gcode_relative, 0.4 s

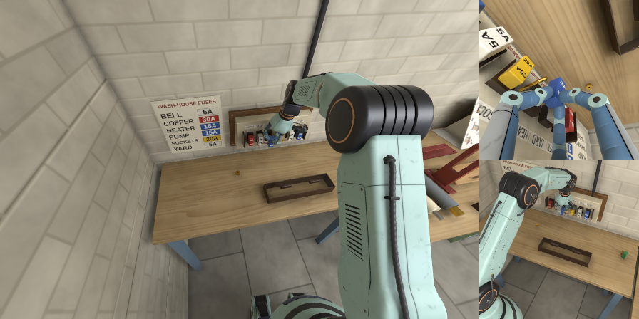R 632 31 1011, 17 18 -97, -62 79 4, 13, tips 0 -19 145, 6 4 141, -15 9 145. Base. Head -3 48. Camera 50 207 1535, 67 -3 -75, -4 -100 0

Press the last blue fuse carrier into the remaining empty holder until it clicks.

G91 G1 X1.1 Y-0.9 Z0.8 A0.0 B0.0 C0.0 S0.0
M100 (thumb) 0.0 0.7 -0.9
M100 (index) 2.1 0.7 1.6
